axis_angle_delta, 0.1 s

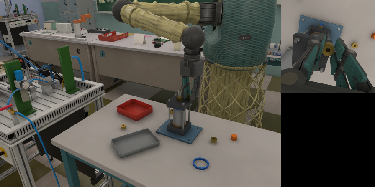R 695 -284 180, -1 -1 -100, 42 91 -1, 22. Base. Camera 1600 -281 607, -88 -21 -43, -21 98 -5

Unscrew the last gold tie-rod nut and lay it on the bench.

position: 0.0 0.1 0.1; rotation: 0.03 0.00 1.00 25.1; gripper: 1.0
base: 0.0 0.0 0.0
